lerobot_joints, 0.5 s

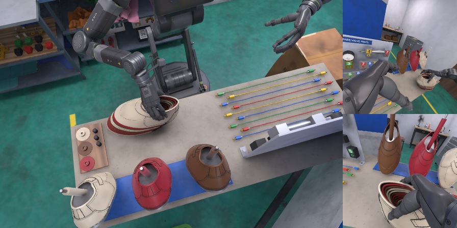R joints 10 51 -17 126 36 -68 62, 425 -236 163, 10 39 -91, 97 -24 1, 93, tips 16 -5 125, 21 101 126, 4 105 125, -12 110 120, -27 105 102. L joints 32 81 -26 116 130 -45 17, 391 217 379, -19 -83 -53, -96 26 -7, 96, tips 16 12 123, 21 -102 125, 3 -106 126, -13 -107 122, -27 -102 104. Torso joints 340. Base. Camera 808 -312 993, -37 10 -92, 33 94 -2
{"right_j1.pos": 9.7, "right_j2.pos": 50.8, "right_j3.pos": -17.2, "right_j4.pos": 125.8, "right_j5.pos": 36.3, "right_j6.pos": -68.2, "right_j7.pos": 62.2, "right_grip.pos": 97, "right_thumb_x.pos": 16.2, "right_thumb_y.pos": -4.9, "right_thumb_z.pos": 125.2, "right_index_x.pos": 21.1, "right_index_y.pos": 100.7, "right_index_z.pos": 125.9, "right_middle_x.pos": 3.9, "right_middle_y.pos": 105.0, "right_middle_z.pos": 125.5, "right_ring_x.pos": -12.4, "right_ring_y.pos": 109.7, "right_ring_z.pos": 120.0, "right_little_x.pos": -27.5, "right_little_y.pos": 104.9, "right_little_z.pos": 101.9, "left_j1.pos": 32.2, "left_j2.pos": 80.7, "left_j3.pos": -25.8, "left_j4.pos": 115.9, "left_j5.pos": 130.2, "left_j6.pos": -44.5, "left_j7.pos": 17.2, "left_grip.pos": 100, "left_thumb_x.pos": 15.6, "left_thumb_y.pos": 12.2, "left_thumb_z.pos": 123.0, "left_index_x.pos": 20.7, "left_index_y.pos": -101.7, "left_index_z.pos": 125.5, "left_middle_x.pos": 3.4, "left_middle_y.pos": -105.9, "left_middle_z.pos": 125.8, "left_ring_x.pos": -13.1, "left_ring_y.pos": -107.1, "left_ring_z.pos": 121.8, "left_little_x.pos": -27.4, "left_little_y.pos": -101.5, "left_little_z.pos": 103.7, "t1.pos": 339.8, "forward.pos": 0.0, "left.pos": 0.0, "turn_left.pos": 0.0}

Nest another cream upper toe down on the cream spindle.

{"right_j1.pos": 8.3, "right_j2.pos": 52.5, "right_j3.pos": -13.0, "right_j4.pos": 126.9, "right_j5.pos": 41.6, "right_j6.pos": -66.3, "right_j7.pos": 63.1, "right_grip.pos": 78, "right_thumb_x.pos": 14.9, "right_thumb_y.pos": 12.5, "right_thumb_z.pos": 127.7, "right_index_x.pos": 20.9, "right_index_y.pos": 91.3, "right_index_z.pos": 128.0, "right_middle_x.pos": 4.0, "right_middle_y.pos": 97.4, "right_middle_z.pos": 126.4, "right_ring_x.pos": -12.4, "right_ring_y.pos": 106.9, "right_ring_z.pos": 120.9, "right_little_x.pos": -28.4, "right_little_y.pos": 105.1, "right_little_z.pos": 102.1, "left_j1.pos": 32.2, "left_j2.pos": 80.7, "left_j3.pos": -25.8, "left_j4.pos": 115.9, "left_j5.pos": 130.3, "left_j6.pos": -44.6, "left_j7.pos": 17.2, "left_grip.pos": 100, "left_thumb_x.pos": 15.2, "left_thumb_y.pos": 11.6, "left_thumb_z.pos": 123.4, "left_index_x.pos": 21.0, "left_index_y.pos": -104.9, "left_index_z.pos": 124.8, "left_middle_x.pos": 3.4, "left_middle_y.pos": -106.1, "left_middle_z.pos": 125.8, "left_ring_x.pos": -12.9, "left_ring_y.pos": -106.3, "left_ring_z.pos": 121.8, "left_little_x.pos": -28.0, "left_little_y.pos": -104.3, "left_little_z.pos": 101.9, "t1.pos": 339.8, "forward.pos": 0.0, "left.pos": 0.1, "turn_left.pos": 0.0}
